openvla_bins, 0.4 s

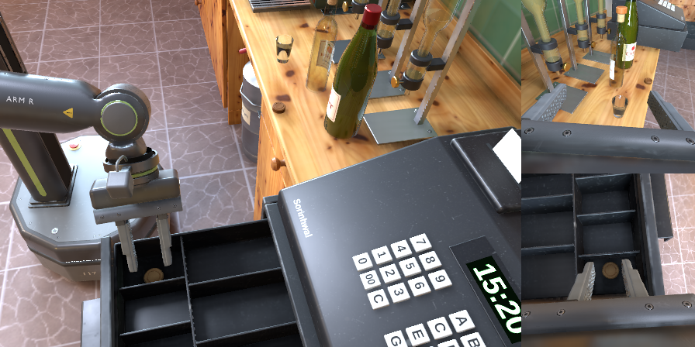R -157 120 603, 8 94 33, -97 15 -18, 36. L 34 -469 980, 53 82 -23, -83 45 -33, 110. Camera 631, 5 -63 -77

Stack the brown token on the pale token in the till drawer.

161 74 154 120 97 90 107 128 128 128 128 128 128 255
